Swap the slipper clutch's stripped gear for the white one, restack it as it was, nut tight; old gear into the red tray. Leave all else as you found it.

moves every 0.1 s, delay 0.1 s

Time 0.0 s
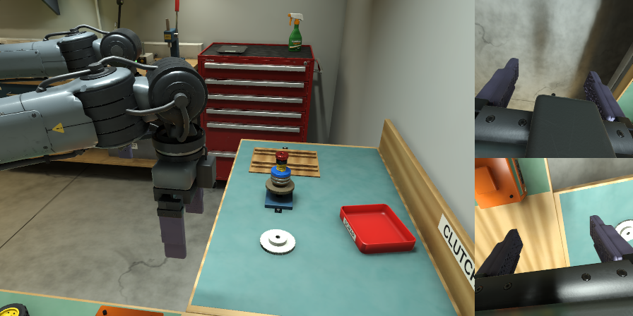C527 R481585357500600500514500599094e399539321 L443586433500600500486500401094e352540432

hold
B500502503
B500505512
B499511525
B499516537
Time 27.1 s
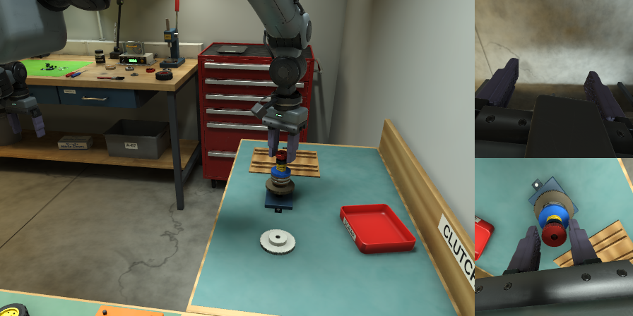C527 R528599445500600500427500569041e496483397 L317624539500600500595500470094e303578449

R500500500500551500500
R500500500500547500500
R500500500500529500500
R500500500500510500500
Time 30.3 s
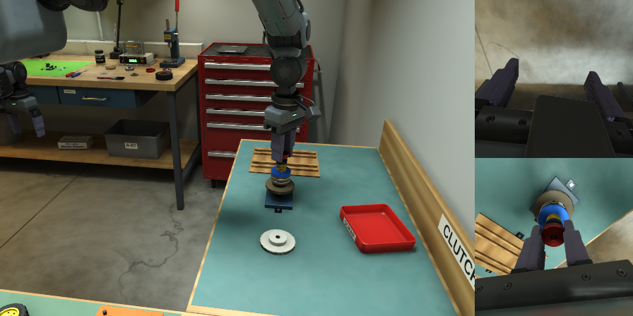C527 R528599445500600500436500423029e497478401 L317624539500600500595500470094e303578449

R500500498500448500500e500494503
R500500498500448500500
R500500498500448500500
R500500498500448500500
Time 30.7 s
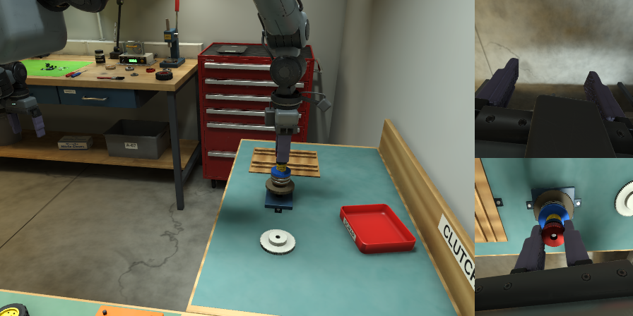C527 R528599445500600500519500402029e497475404 L317624539500600500595500470094e303578449

R500500498500449500500
R500500499500449500500e500494503
R500500499500448500500
R500500499500448500500
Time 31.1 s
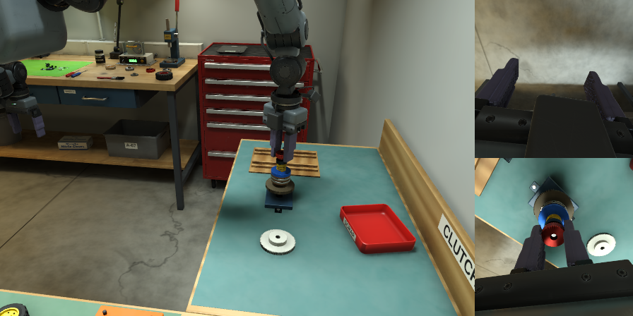C527 R528599445500600500583500444029e498472406 L317624539500600500595500470094e303578449

R500500499500449500500
R500500499500449500500
R500500499500448500500
R500500499500448500500e501495506
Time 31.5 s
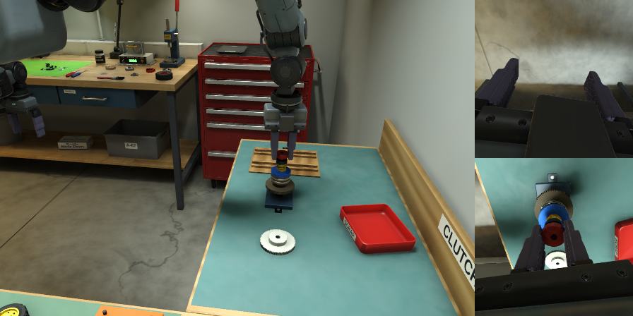C527 R528599445500600500600500510029e498470409 L317624539500600500595500470094e303578449

R500500499500449500500
R500500499500452500512
R500500499500470500500
R500500499500490500500
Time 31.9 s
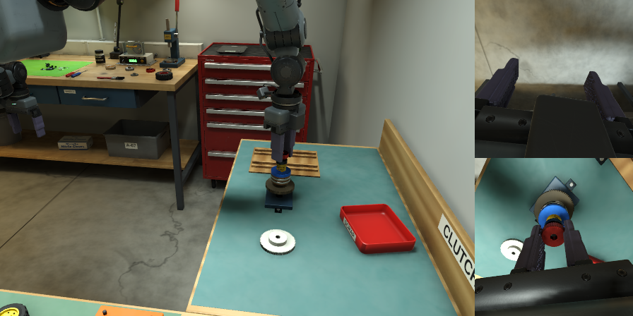C527 R528599445500600500569500573029e499467413 L317624539500600500595500470094e303578449

R500500499500498500500
R500500500
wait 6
R500500501
hold
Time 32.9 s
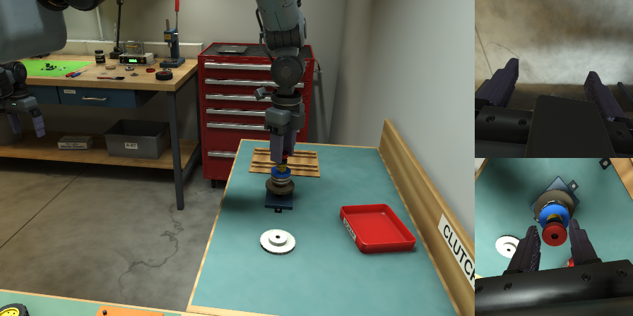C527 R528599445500600500566500576041e499467413 L317624539500600500595500470094e303578449

hold
hold
R500500500500522500500
R500500500500544500500
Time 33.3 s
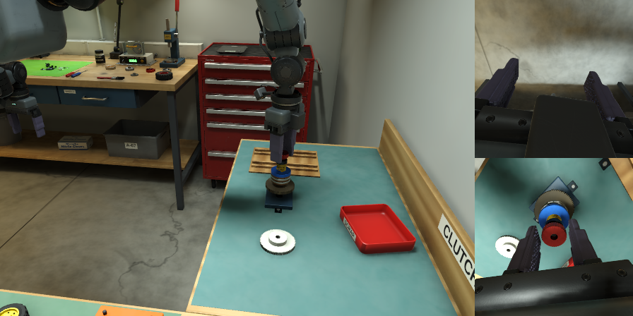C527 R528599445500600500569500572041e499467413 L317624539500600500595500470094e303578449

R500500500500550500500e498508489
R500500500500550500500
R500500500500551500500
R500500500500551500500
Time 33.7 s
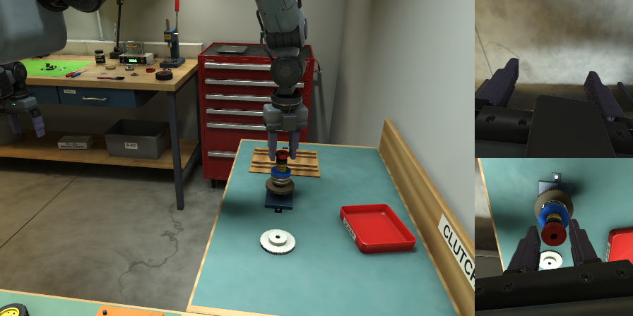C527 R528599445500600500600500504041e498470409 L317624538500600500595500470094e303578449

R500500500500551500500
R500500500500550500500
R500500500500550500500e499508492
R500500500500551500500
